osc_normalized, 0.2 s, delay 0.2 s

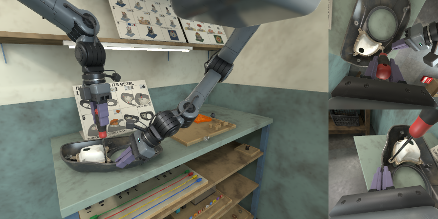R 278 197 896, 44 63 -65, 90 -22 38, 6. L 332 231 1039, -1 -3 -100, -98 -21 2, 32. Base. Camera -224 364 1217, 79 -55 -26, -58 -82 -2

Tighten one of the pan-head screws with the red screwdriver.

[0.000, 0.000, 0.000, 0.000, 0.000, 0.000, 0.99, -0.006, -0.001, -0.001, -0.004, 0.000, -0.570, 0.99, 0.000, 0.000, 0.000]
